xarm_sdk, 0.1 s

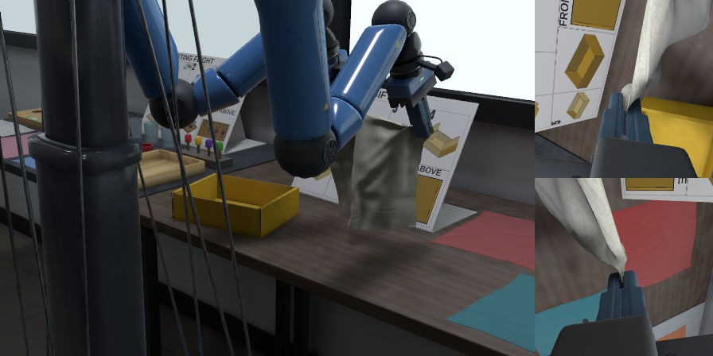R 490 -213 253, 38 -12 -92, 93 5 38, 2. L 480 -10 260, 38 1 -93, -93 -4 -38, 4. Base. Camera -687 -894 553, 70 65 -29, 68 -73 1
right.set_servo_cartesian([490.3, -213.2, 253.3, 157.7, 7.1, 89.9])
right.set_gripper_position(23)
left.set_servo_cartesian([480.0, -10.4, 259.7, -158.0, -0.2, -87.7])
left.set_gripper_position(40)
base.move(0.0, 0.0, 0.0)

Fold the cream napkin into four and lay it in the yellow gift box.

right.set_servo_cartesian([524.8, -212.9, 252.0, 159.1, 7.8, 89.6])
right.set_gripper_position(8)
left.set_servo_cartesian([514.6, -7.5, 258.5, -159.8, -0.4, -87.7])
left.set_gripper_position(13)
base.move(0.0, -0.1, 0.0)
